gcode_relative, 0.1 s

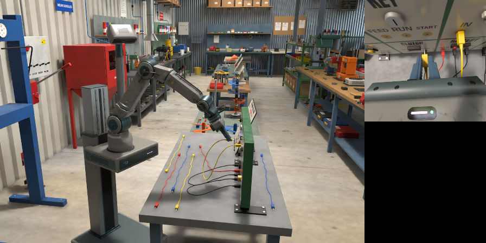R 671 208 233, 50 29 -82, 49 -87 -1, 12. Base. Camera 1415 -1191 773, -58 77 -28, 80 60 0

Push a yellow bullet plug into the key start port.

G91 G1 X4.5 Y0.7 Z0.0 A0.1 B-0.2 C-0.3 S0.0
